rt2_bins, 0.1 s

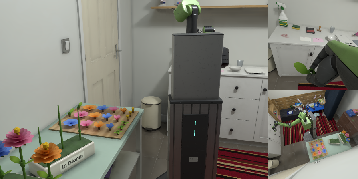R 711 -180 333, 22 30 -93, 82 -58 1, 5, tips 16 32 124, 16 59 126, 6 44 67, -10 42 59. Base. Camera -1329 269 643, 95 5 -30, 5 -100 -1

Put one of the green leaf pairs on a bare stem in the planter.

0 128 128 128 128 128 128 255 128 128 128 128 128 128 128 128 128 128 128 128 122 128 129
